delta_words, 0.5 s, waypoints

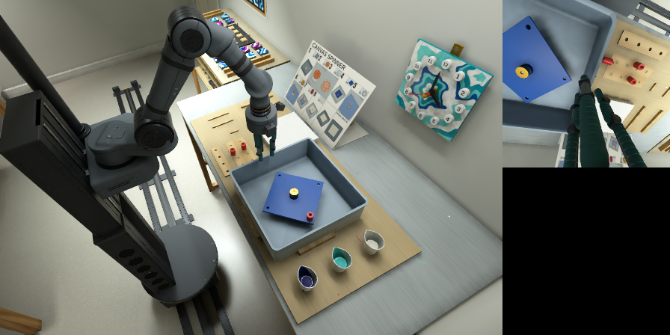R -19 768 694, 1 100 0, -100 1 7, 37. Base. Camera 1737, -7 77 63, 100 9 0

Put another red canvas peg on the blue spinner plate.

R left 74 down 20 away 119 ccw 1 tipleft 1 B500500500
